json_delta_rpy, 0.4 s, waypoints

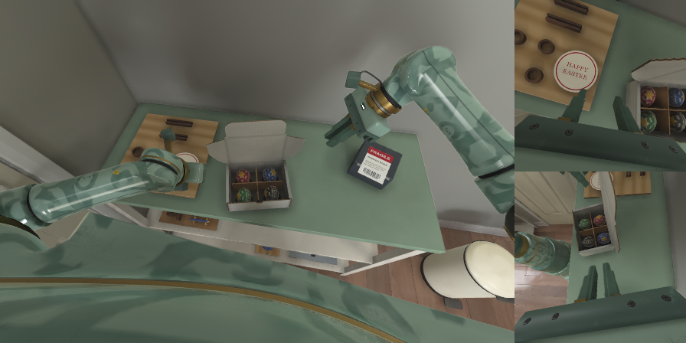R 469 -69 229, -16 50 -85, 95 32 1, 12. L 350 275 110, 48 9 -87, 19 -98 0, 49. Base. Head 15 60. Camera 91 18 665, 48 13 -87, 26 -97 0

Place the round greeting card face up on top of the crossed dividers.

{"right": {"position": {"x": 0.4, "y": 0.1, "z": -0.4}}, "left": {"position": {"x": 74.3, "y": 80.4, "z": -10.2}, "rotation": {"roll": 0.1, "pitch": -0.1, "yaw": 0.2}}}
